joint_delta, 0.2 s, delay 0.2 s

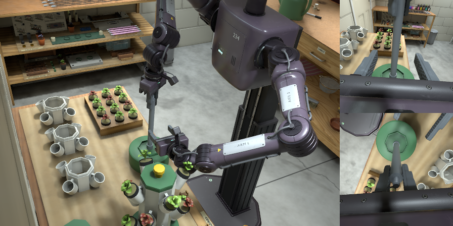R joints 131 5 -128 104 -48 33 -116, 442 -4 311, 0 0 -100, 84 54 0, 20. L joints 70 62 -108 100 0 49 -126, 442 82 245, -2 -99 -17, -100 2 0, 70. Torso joints 844. Base. Camera 926 983 1138, -39 -68 -62, -89 44 8

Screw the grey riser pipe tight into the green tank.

R437538568487407457962480 L499499500497501502500500 T501 B500500500
